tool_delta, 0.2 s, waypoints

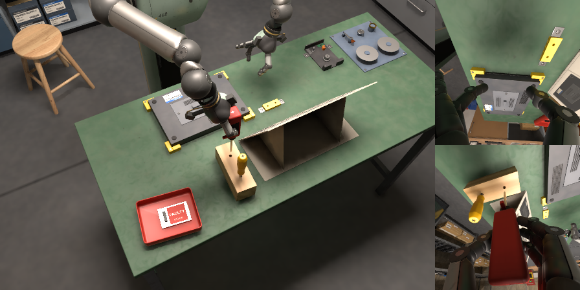R 52 928 659, 43 90 10, -19 -2 98, 37, tips 0 -27 144, 23 24 146, 0 28 147, -23 20 145. L 151 1048 1022, -31 94 -16, 47 1 -88, 66, tips 0 42 141, 23 -103 129, 0 -41 143, -23 -103 129. Base. Camera 1183, 1 85 53, 100 -1 0

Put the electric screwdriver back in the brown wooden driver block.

R509501519500500500485t500521493i500488496m500483496r500492497 L500500500500500500501t500501499i500500500m500500500r500500500 B500500501
